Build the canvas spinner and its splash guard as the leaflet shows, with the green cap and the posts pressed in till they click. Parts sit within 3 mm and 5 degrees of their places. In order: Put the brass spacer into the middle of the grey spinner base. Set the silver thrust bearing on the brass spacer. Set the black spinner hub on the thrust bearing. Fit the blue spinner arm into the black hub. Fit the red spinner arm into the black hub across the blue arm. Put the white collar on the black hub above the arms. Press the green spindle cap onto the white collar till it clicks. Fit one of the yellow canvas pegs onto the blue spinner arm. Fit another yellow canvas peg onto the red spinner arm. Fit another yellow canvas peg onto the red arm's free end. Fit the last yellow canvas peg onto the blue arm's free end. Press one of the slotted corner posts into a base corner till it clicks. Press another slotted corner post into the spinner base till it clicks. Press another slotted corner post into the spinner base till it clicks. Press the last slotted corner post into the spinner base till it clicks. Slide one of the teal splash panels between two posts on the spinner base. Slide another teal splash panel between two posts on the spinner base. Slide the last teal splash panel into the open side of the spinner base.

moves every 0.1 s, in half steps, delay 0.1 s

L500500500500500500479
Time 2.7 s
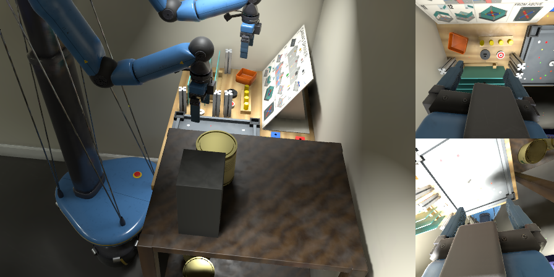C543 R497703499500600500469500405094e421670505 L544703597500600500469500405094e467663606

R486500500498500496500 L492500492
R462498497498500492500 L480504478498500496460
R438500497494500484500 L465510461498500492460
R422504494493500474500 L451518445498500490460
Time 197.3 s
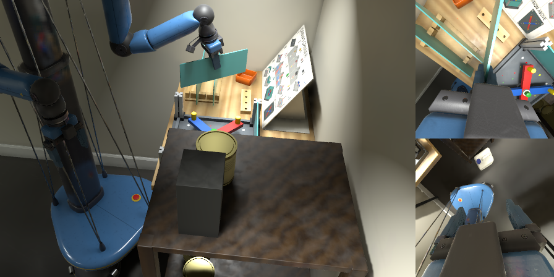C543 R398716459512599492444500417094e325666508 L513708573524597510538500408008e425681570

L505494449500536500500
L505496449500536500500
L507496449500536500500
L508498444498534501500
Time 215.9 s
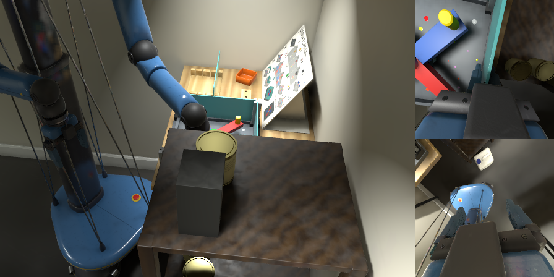C543 R398716459512599492444500417094e325666508 L507742471526597497488500401018e447672538

L500458500
L500428500
L501408502
L499410513500502500510
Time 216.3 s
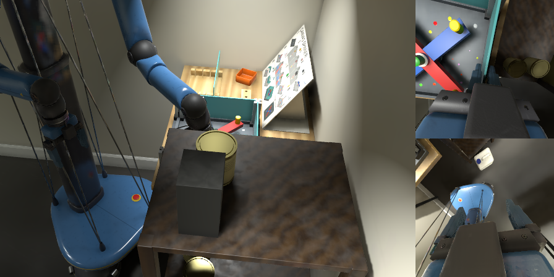C543 R398716459512599492444500417094e325666508 L507731471526597497488500401018e447673539

L501434535500506500500
L503460561500512500516
L507476583500522500500
L507486597501532498500
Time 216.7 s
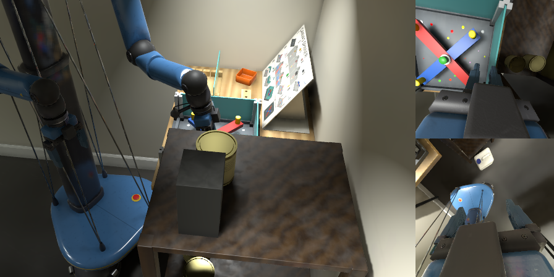C543 R398717459512599492444500417094e325667508 L508718481526596494481499402032e445675545

L508494601501536498500
L507498599499536498500
L505500600499536498500
L505502600499536498500
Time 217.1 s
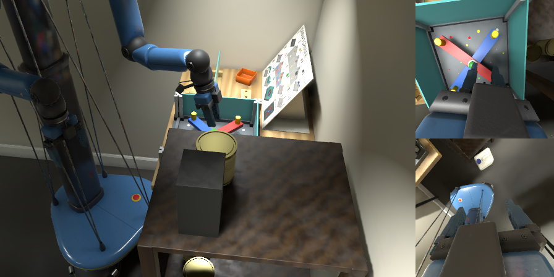C543 R398716459512599492444500417094e325667508 L509716503525596487455499411034e437680559

L507504597499536498500
L505506598499538496500
L505506600499538496500
L505506600501536498500
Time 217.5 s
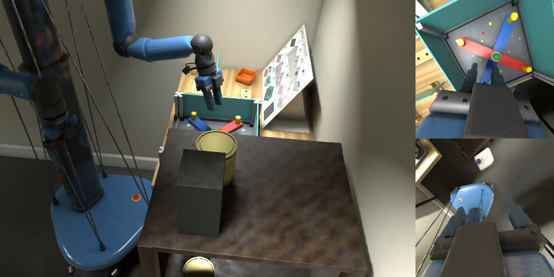C543 R398716459512599492444500417094e325666508 L511717525522595479432499427034e428681569

L505506600501536498500
L505508600499538498500
L505510600500538500500
L505510600500536500500
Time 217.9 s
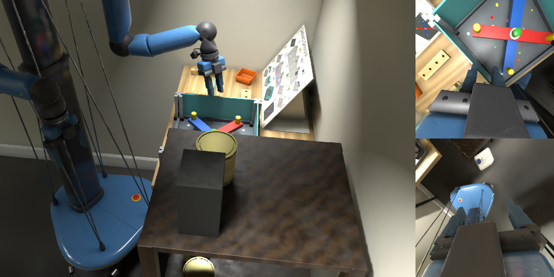C543 R397716459512599492444500417094e325666508 L512719547516595472414500449034e424681570

L505508600499536498500
L505510600499538498500
L505510600500538500500
L505510600500536500500
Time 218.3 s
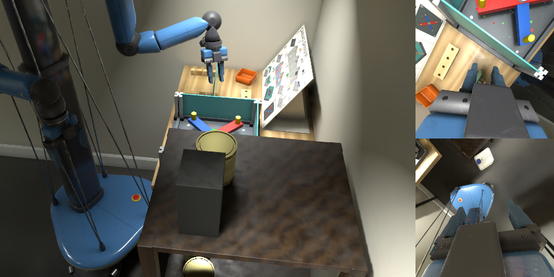C543 R398716459512599492444500417094e325666508 L513721569509594467403500475034e430681571

L504512602500536500500
L504512604501536502500
L506514604501532502500
L507516599500526500500
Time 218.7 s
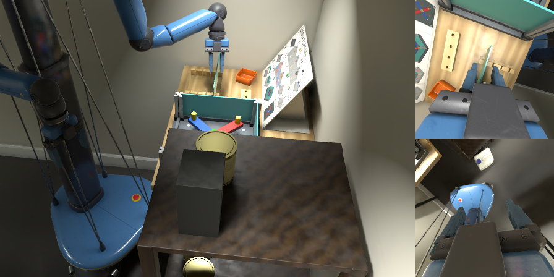C543 R398716459512599492444500417094e325666508 L514723592499593464400500502034e441679577

L505518583500514500500
L503518559502506501500
L501510529
hold
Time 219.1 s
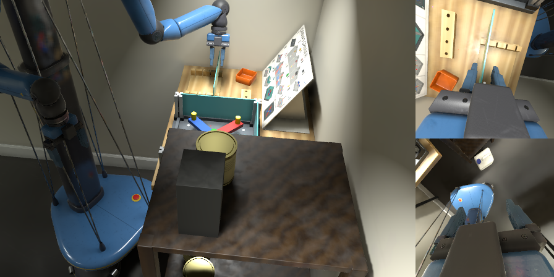C543 R398716459512599492444500417094e325666508 L515727608496593464401500512034e450676585

hold
hold
hold
L502508499508500498484
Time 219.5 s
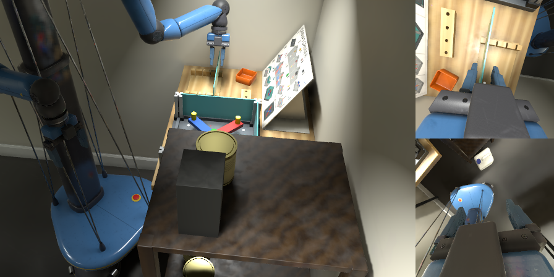C543 R398716459512599492444500417094e325666508 L515727608496593465401500512034e450676586

L502518499516500498500
L500534500514500498500
L500550500510500497500
L500562500
